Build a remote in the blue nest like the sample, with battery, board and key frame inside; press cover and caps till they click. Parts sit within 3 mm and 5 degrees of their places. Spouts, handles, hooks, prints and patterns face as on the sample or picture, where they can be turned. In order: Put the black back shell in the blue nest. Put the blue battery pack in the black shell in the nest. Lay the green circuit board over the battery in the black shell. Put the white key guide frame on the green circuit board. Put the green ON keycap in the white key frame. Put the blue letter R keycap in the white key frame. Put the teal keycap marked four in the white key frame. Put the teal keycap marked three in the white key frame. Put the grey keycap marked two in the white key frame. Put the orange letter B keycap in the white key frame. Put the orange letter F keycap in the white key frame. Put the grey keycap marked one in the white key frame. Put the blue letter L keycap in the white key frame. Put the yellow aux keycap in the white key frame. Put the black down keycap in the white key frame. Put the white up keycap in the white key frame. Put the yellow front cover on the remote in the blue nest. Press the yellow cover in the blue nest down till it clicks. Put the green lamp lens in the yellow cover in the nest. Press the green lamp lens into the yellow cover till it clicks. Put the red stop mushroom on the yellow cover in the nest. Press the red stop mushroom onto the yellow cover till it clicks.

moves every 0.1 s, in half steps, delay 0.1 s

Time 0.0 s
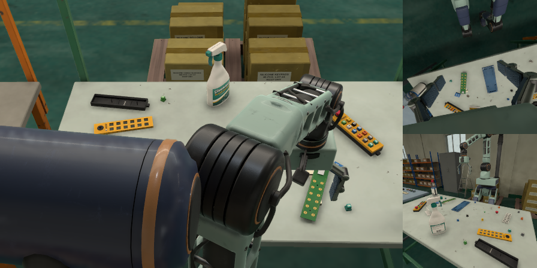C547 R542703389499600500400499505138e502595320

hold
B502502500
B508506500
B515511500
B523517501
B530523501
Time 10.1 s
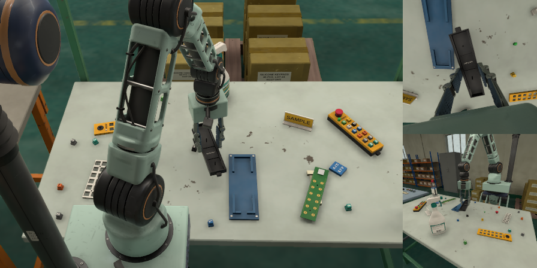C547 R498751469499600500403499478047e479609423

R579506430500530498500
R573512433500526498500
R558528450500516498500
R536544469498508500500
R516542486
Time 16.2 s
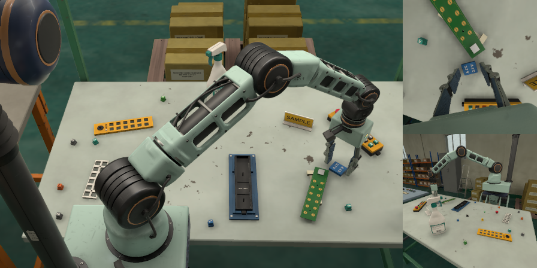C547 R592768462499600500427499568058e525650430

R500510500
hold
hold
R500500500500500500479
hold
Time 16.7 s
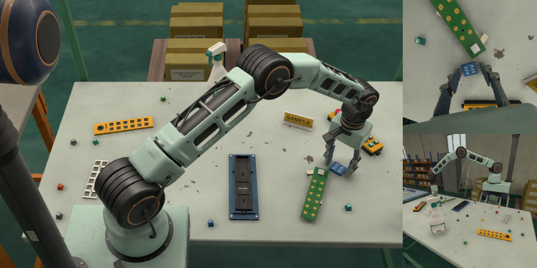C547 R592769462499600500427499568057e525651430

hold
hold
hold
hold
R500482500500500500495
R498460500500502500500
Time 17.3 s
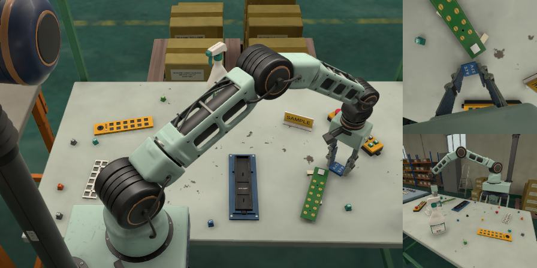C547 R592769462499600500427499568040e525651430

R486436498500510500500
R471426492500518500500
R443440486500524500500
R419466481498530500500
R404486479498532502500
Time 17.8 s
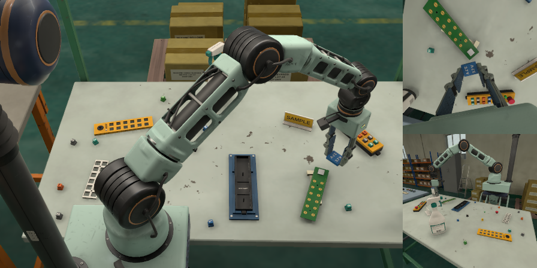C547 R585754460500600501435499576040e517637428

R400494478498534502500
R402500475498534502500
R402502475498532502500
R402500475500532502500
R402500477500532502500
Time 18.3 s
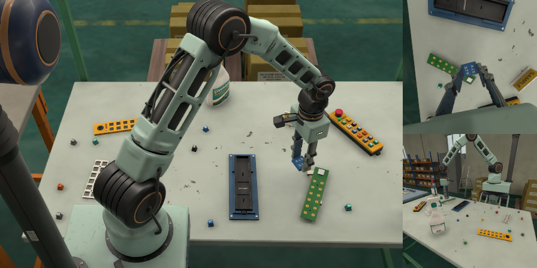C547 R558752454500600500462500593040e501621427

R402500477498532502500
R400502478498534500500
R400506478500534500500
R408512479500530502500
R429528482498520502500
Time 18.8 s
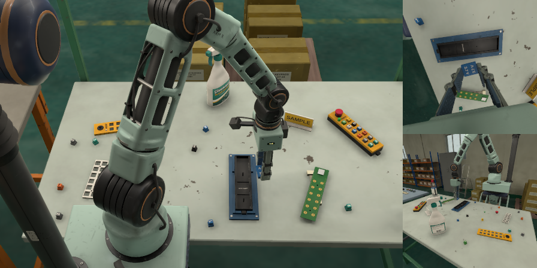C547 R534753448501600500490500600040e485611424

R454544488498512502500
R477542495
R494530499
R500516500
R502508502
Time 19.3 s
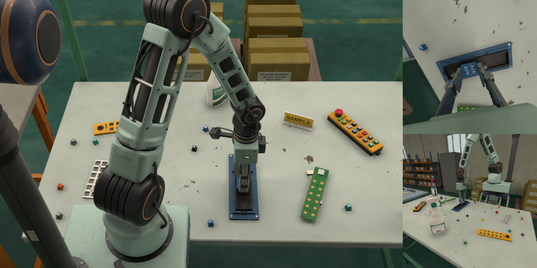C547 R520761445500600499504501600040e484613427

R500502500
hold
hold
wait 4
R502502500500502500500
hold
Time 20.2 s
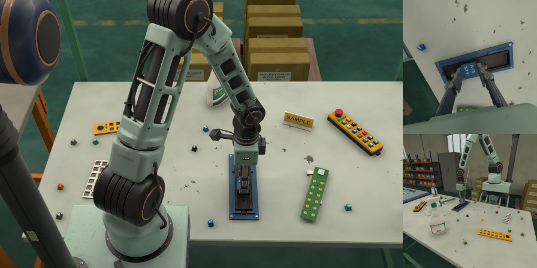C547 R520763445500600500504500600040e485613428

R502504500
R500506500
R500514500
R500518500
R500514500
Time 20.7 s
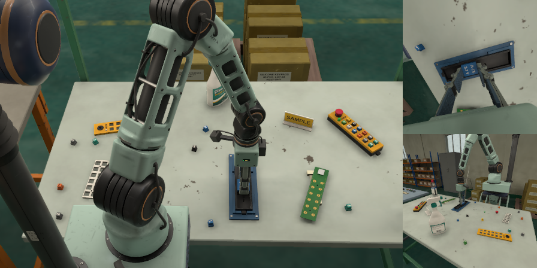C547 R520765445500600500505500600040e487615429

R500506500500500500510
R500502500500500500506
hold
hold
R500500500
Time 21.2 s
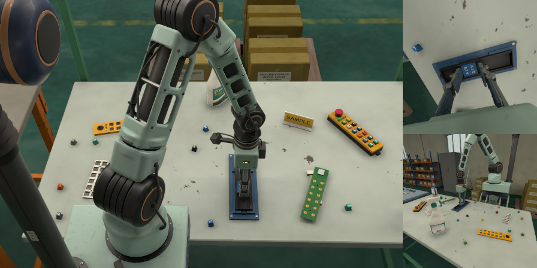C547 R520766445500600500505500600046e488616430

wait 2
R502482500
R506462501500500500491
R531454506500506500500
R560458514500510500500
R581474517500514500500
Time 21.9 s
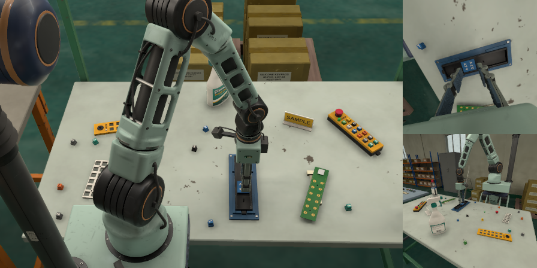C547 R523760445500600500507500600038e485613427

R589490518500516500500
R594500519500516500500
R594500519500516498500
R592500520500516498500
R592500519500516500500
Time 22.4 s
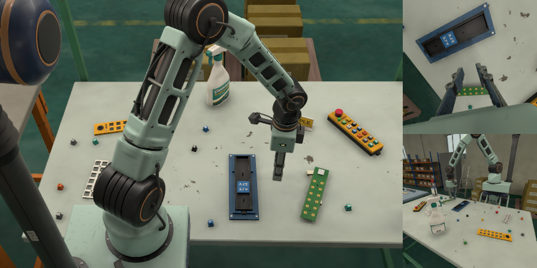C547 R547756450500600499521501598037e493619431

R594500519502516500500
R592502520502516498500
R583512517500514498500
R573522516500512498500
R548528511502508498500
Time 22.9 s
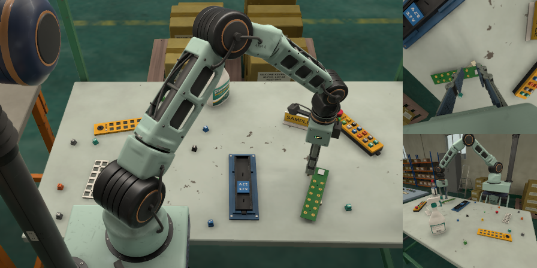C547 R571757455499600499535501594037e506632436

R523526505
R506520501
R502512500
hold
hold
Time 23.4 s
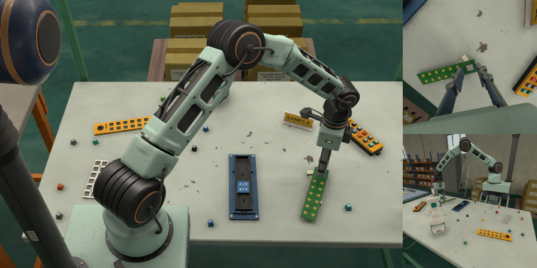C547 R578763457500600500538500592037e511640437

hold
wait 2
R500508500
R498516500
R498516500
R500512500
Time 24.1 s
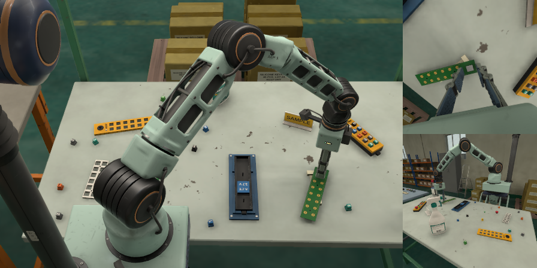C547 R578765457500600500538500592037e511640438

R500508500
R500506500
hold
R500502502500500502478
hold
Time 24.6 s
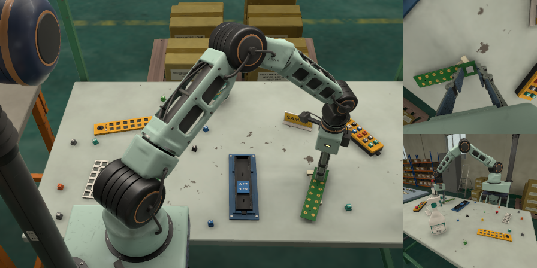C547 R578767457500600500538500592037e512641438

R500502500500500500500
hold
hold
hold
R498480500500500500495
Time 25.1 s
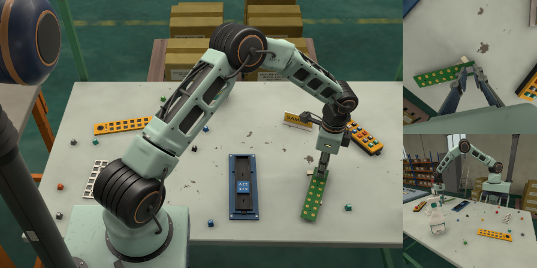C547 R578767457500600500538500592019e512642438

R496460501
R480440505500494500500
R459436508500490500500
R429452514498486500500
R404476520498482500500
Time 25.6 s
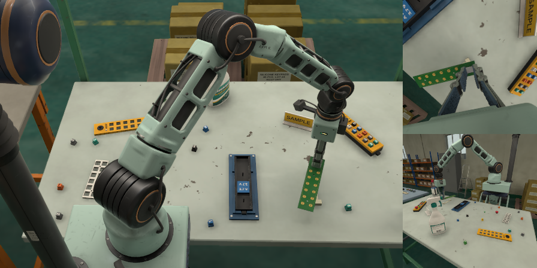C547 R574756458500600500535500594019e506633436

R394494521498482500500
R392498521500482502500
R392500521500482502500
R394500521498482502500
R392502521498480500500
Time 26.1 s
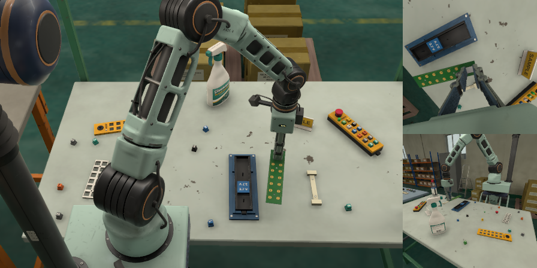C547 R543753464500600500517500599019e489621435

R398508520500482500500
R417522516500488502500
R445536512500492502500
R473536506
R492526501
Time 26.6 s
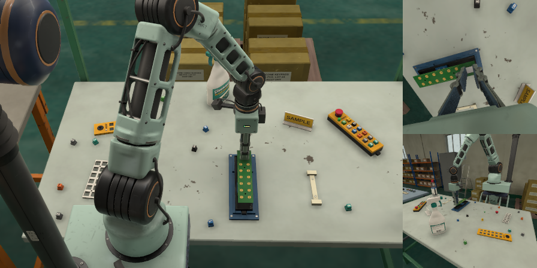C547 R521758468500600500504500600019e479617436

R500516500
R500508500
R500502500
hold
hold
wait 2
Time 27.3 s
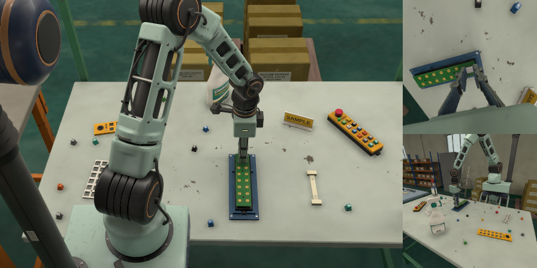C547 R521761468500600500505500600019e480619438

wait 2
R502500500498500500500
R504500499
R502502500
R500502500
R500504500
R500506500
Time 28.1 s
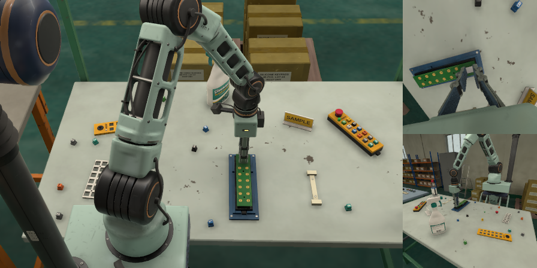C547 R521762468500600499505501600019e480620439

R500510500
R500514500
R500512500
R500506500500500500510
R500506500500500502508
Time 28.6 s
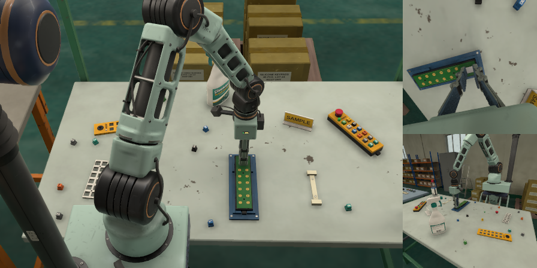C547 R521764468500600499505501600019e481621440

hold
hold
hold
hold
R498484500
R492466499500498500532
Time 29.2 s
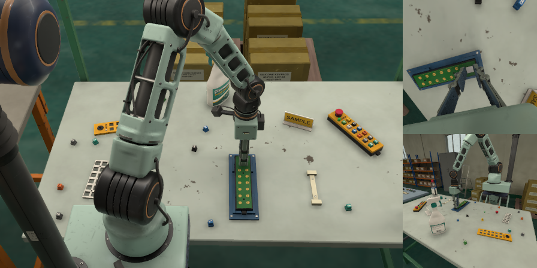C547 R521764468499600499505501600026e482621440

R467454497498492500500
R441456494498484500500
R414470494498472500500
R396488490496460501500
R390498491494456503500
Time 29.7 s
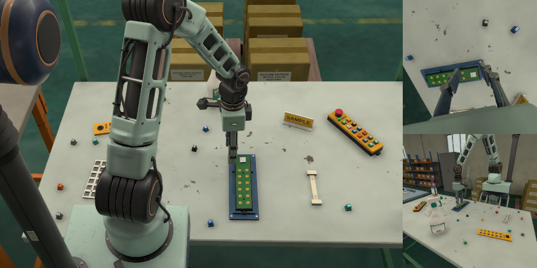C547 R509754467500600498492502600059e472613433

R388500491494456503500
R391500489496456503500
R391500489497456505500
R389500489495456505500
R392502491495456505500
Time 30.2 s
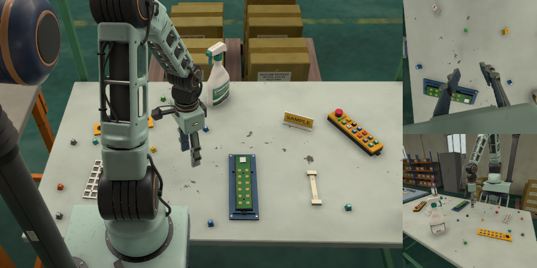C547 R479754464499600494452505588059e459608428

R390500491497456505500
R389500489497456506500
R389500489495456507500
R394500491495458507500
R390500491497458506500
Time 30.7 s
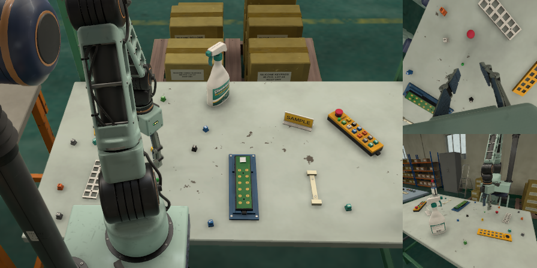C547 R450754461499599490420506560059e449607426

R389500489497456506500
R390502491497456506500
R396510492497460508500
R416528492497470506500
R439542494497478505500
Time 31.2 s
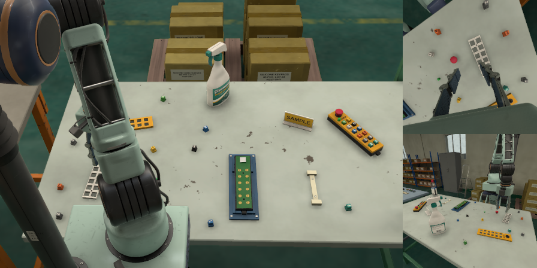C547 R420755459499599486403502524059e438610427

R467544498499490504500
R488536500
R498522500500500502500
R500510500
hold
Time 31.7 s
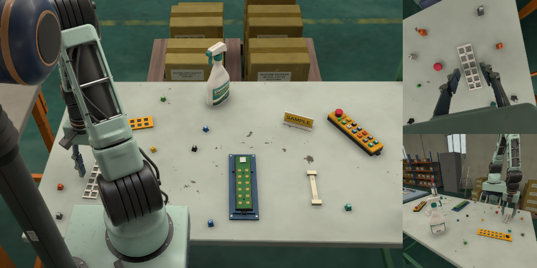C547 R411764458498599484401501514059e432617435

hold
hold
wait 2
R500510500
R500518500502500500500
R500518500
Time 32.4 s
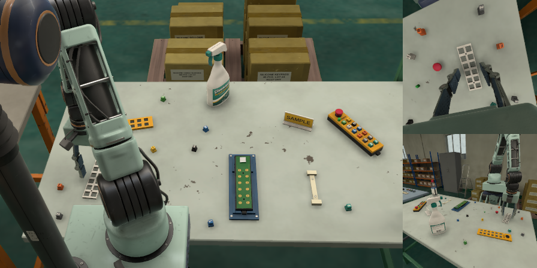C547 R411766458498599484401500513059e432618435

R500512500
R500508500
R500504502
hold
R500500500
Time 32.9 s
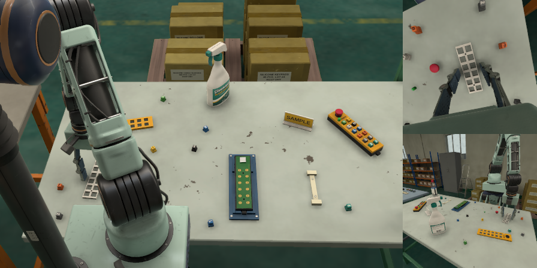C547 R411769458498599485401500513059e431619437

R500500500500500500478
hold
hold
hold
hold
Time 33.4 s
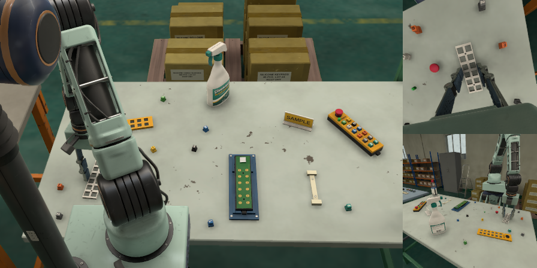C547 R411769458498599485401500513041e431619437

hold
R500482500500500500495
R502460500
R510436499
R524422497
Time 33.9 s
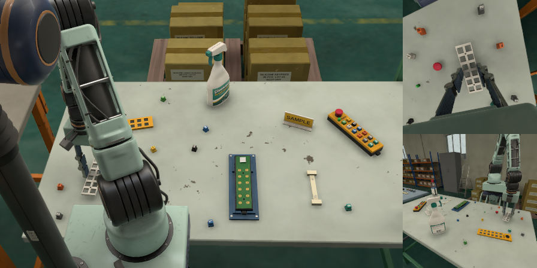C547 R412763458498599486401500513040e433617434

R553434493498498500500
R581454491
R597480488498498500500
R603494488500496498500
R607500487
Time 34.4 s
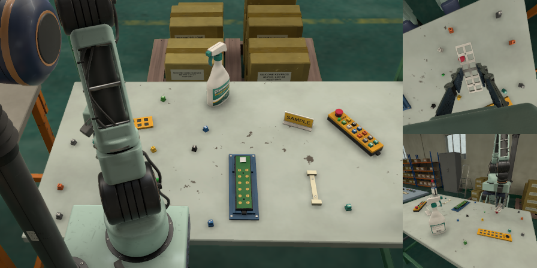C547 R431750456497599485401499512040e445606423

R607502487500498498500
R605502487500498498500
R605500487500496498500
R605500487
R604500490500498498500
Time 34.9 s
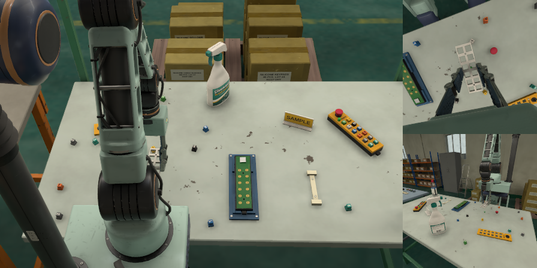C547 R459750452498599485400499509040e457604420

R605500487500498498500
R607500487500498498500
R605500487500498498500
R604500490498496498500
R605500487
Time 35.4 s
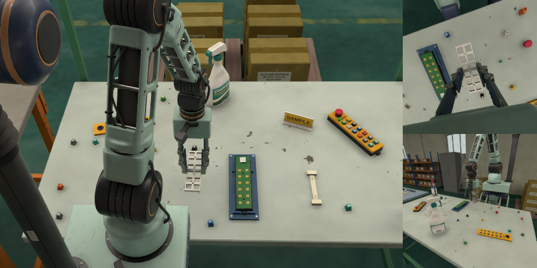C547 R488750449498599485400499507040e468605420

R608500489500498498500
R605506487
R599514488500498498500
R576530491
R548542495502498498500
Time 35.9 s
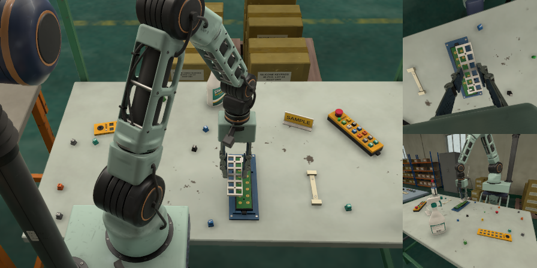C547 R516753445498599484400499505040e482609422

R522540499
R506530501
R498518502
R498508500
hold
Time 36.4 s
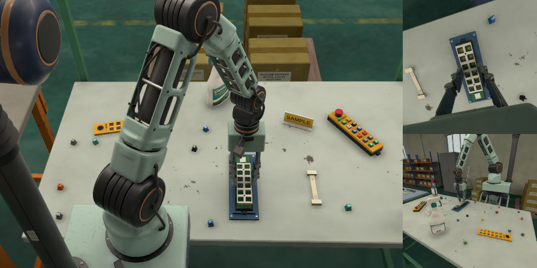C547 R520761445499599485400500504040e488614427

hold
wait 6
R498502500
R498506500
R500508500
R500508500
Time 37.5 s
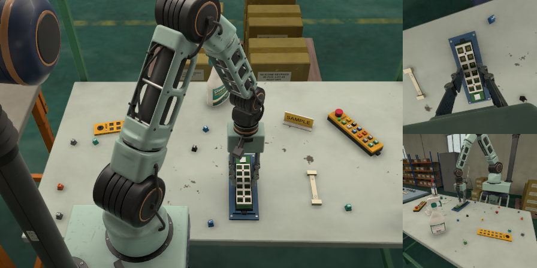C547 R520762445499599485400500504040e489615428

R500508500
R500508500
R500504500500500500510
R500504500498500500508
hold
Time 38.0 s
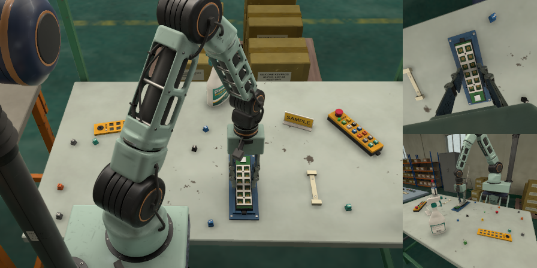C547 R520763445499599486400500504040e489616429

hold
hold
hold
hold
hold
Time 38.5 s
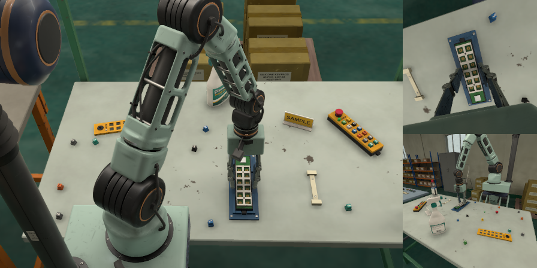C547 R520764445499599485400500504049e490616429

hold
hold
R498480500
R497460505500502500480
R484452527502504500500
R469456551502506500500
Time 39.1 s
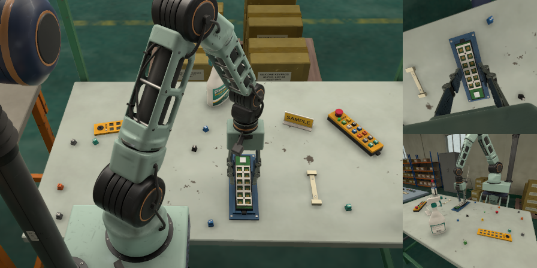C547 R519758446499599485400500505045e487614427

R455472571502508498500
R447488584504512497500
R444500589504514499500
R445502586504514499500
R446500588504514499500
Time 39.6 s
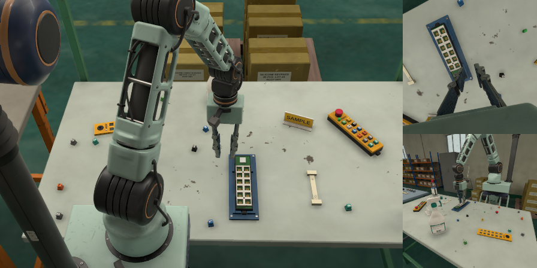C547 R506753467499599488401501515029e478613430

R444500589504514499500
R444500589506514499500
R443500587506514499500
R445500586506514499500
R447502586504514499500
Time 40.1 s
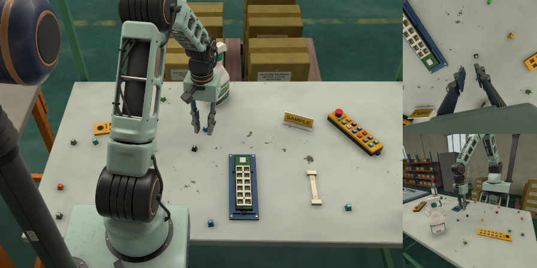C547 R491753491500600491404502528029e470618440

R446502588504514499500
R445500586506514499500
R444500589506514499500
R445500586506514499500
R445500586506514499500
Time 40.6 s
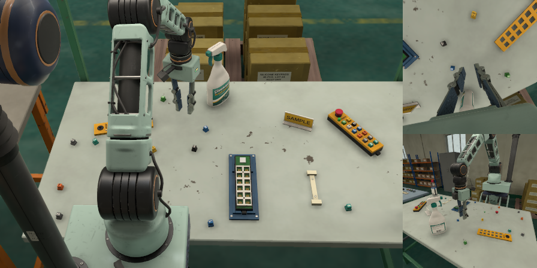C547 R478753513500600494408502540029e461628451

R445500586506514499500
R444502589506514499500
R447508584504514501500
R455524571504510501500
R467540555504506499500
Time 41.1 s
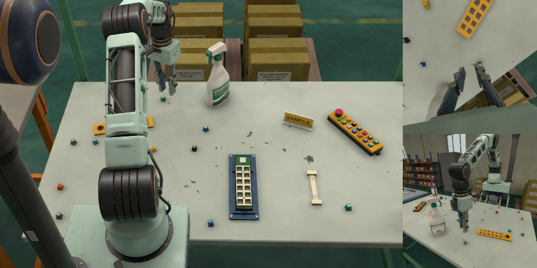C547 R463754537500600498415501552029e453643461

R482542531
R494534513
R499520504502500502500
R500512500
R500504500
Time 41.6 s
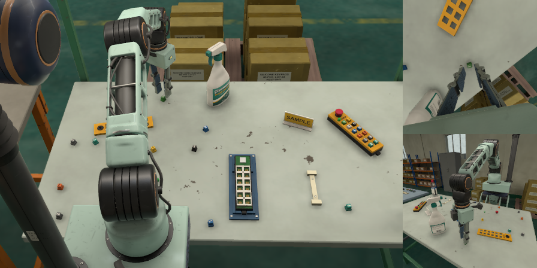C547 R458763545500600499416501555029e452655466

hold
hold
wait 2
R500510500
R500520500
R500522500
